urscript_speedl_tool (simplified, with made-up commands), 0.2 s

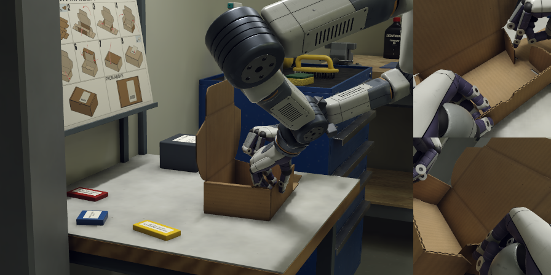R 116 423 1586, -49 82 -29, -71 -57 -42, 0, tips 21 44 80, 17 47 124, 6 43 74, -10 40 66, -22 39 60. L 158 422 1414, 24 92 32, 83 -2 -55, 0, tips 16 -40 124, 22 -54 125, 3 -50 125, -12 -47 121, -27 -51 109. Base. Camera 477, 0 22 98, 100 -1 0

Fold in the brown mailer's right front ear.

right: speedl(in_tool([0.019, 0.034, 0.020, 0.16, -0.35, 0.57]), a=5)
right: rq_move(255)
right: set_thumb([0.000, 0.000, 0.000])
right: set_index([0.000, 0.000, 0.000])
right: set_middle([0.000, 0.000, 0.000])
right: set_ring([0.000, 0.000, 0.000])
right: set_little([0.000, 0.000, 0.000])
left: speedl(in_tool([0.000, 0.000, 0.000, 0.00, 0.00, 0.00]), a=5)
left: rq_move(255)
left: set_thumb([0.000, 0.000, 0.000])
left: set_index([0.000, 0.000, 0.000])
left: set_middle([0.000, 0.000, 0.000])
left: set_ring([0.000, 0.000, 0.000])
left: set_little([0.000, 0.000, 0.000])
set_base([0.000, 0.000, 0.00])
